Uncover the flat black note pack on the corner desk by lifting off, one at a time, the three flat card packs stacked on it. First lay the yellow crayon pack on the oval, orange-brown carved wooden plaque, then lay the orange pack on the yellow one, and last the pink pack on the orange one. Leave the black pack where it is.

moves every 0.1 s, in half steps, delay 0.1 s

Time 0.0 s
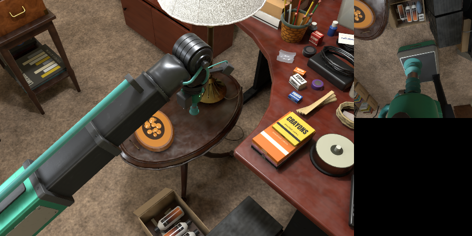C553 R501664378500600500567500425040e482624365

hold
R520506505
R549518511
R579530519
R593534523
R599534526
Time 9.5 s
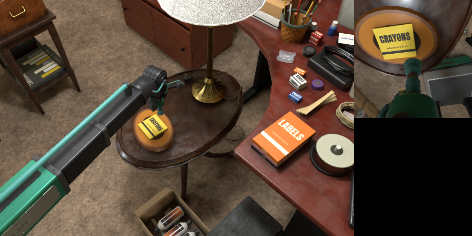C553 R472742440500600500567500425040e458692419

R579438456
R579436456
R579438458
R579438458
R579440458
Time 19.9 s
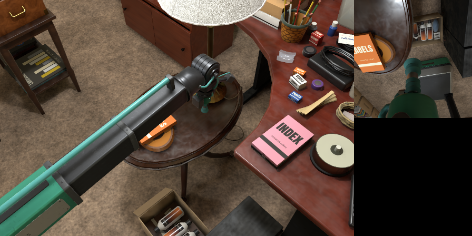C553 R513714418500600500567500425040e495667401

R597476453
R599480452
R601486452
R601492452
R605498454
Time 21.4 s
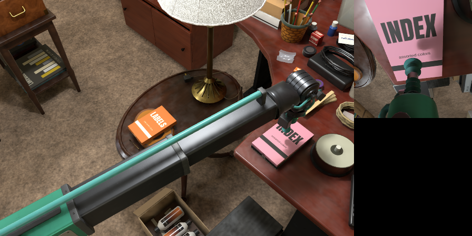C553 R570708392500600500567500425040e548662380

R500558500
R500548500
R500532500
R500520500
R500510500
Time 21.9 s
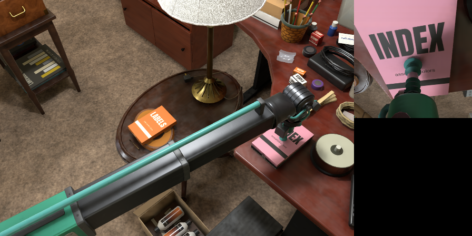C553 R570720392500600500567500425000e548672380

hold
R500508500
R500506500
R500490500
R500470500
R500444500
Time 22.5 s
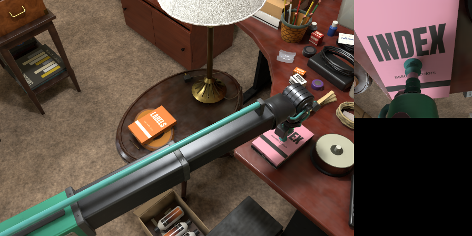C553 R570719392500600500567500425000e548673380

R500436500
R500456500
hold
hold
hold
R469498514
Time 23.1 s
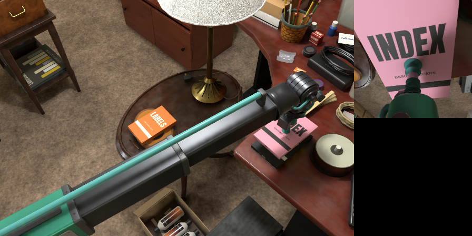C553 R570709392500600500567500425000e548663380

R438498529
R416496537
R408496541
R403498545
R401500546
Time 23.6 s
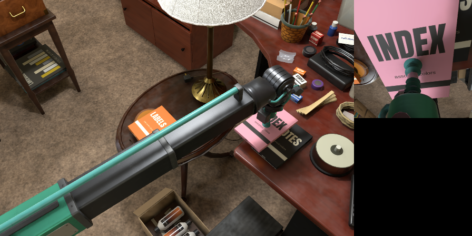C553 R554709399500600500567500425000e533662386

R403502545
R403506545
R403510547
R403514547
R405518549
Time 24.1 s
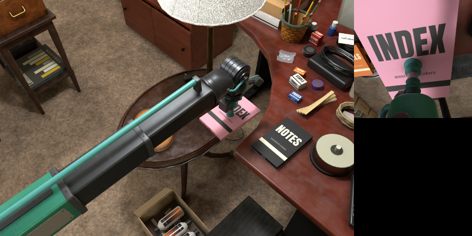C553 R527710411500600500566500425000e508664396

R407522549
R409528547
R409532547
R411534547
R409536549
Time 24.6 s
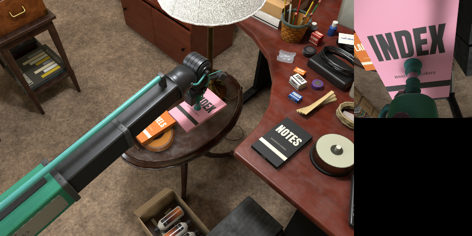C553 R502717424500600500566500425000e485670406

R413536549
R411538549
R411540549
R413542547
R421552544
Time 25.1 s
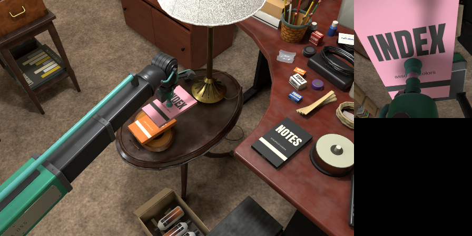C553 R477727437500600500567500425000e463679417

R428566540
R442580531
R461586520
R477582513
R490566507
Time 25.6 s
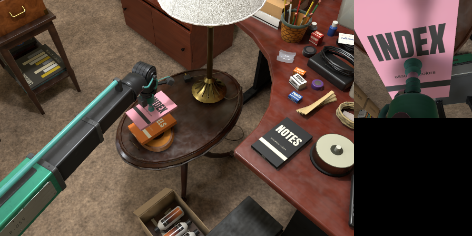C553 R460746446500600500567500425000e448695425

R496534502
hold
R500500500
hold
R502502500
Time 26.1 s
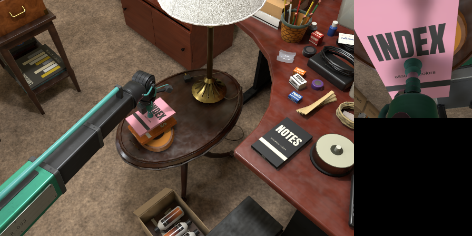C553 R459755447500600500567500425000e446703425

R500520498
R500538500
R500542500
R500534500
R500522500
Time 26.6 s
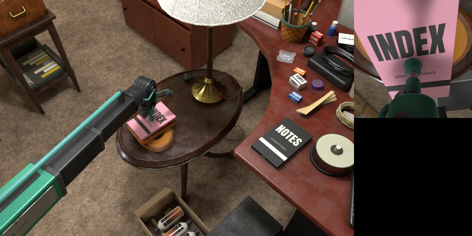C553 R459762447500600500567500425000e447709426

R500514500500500500530
R500508500
R500504500
hold
R500502500
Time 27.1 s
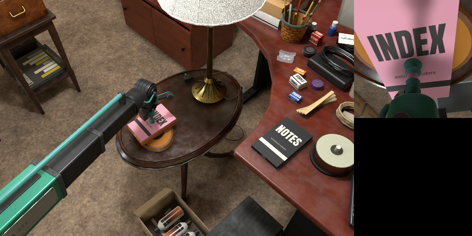C553 R459765447500600500567500425040e447712426

hold
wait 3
R500496500
R500488500
R500470500
R500450500
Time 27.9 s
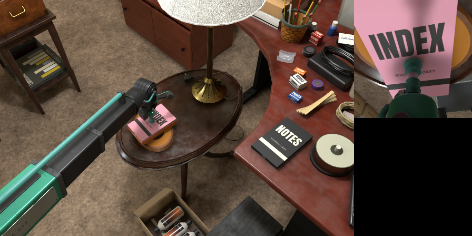C553 R459763447500600500567500425040e447711426

R500432500
R500422500
R500418500
R500422498
R500434500
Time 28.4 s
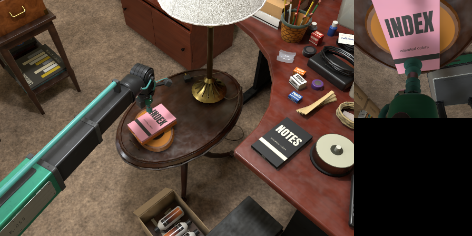C553 R459744447500600500567500425040e446696425

R500450500
R500474500
hold
hold
hold
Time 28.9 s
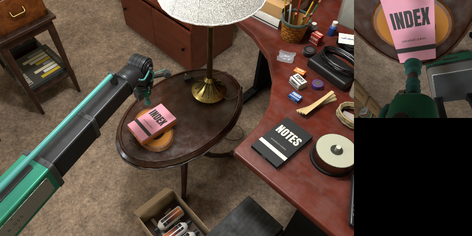C553 R459735447500600500567500425040e446686425

hold
hold
hold
hold
hold
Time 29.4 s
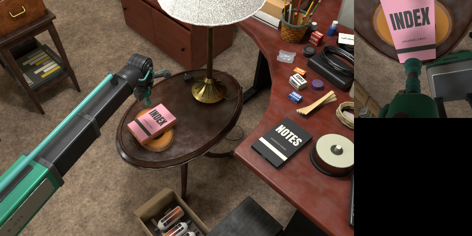C553 R459735447500600500567500425040e446686425

hold
hold
hold
hold
hold
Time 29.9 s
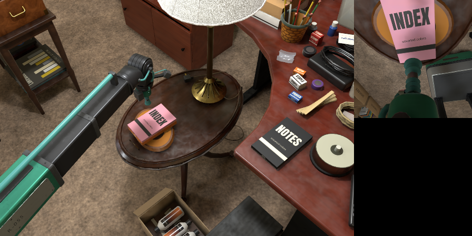C553 R459735447500600500567500425040e446686425

done
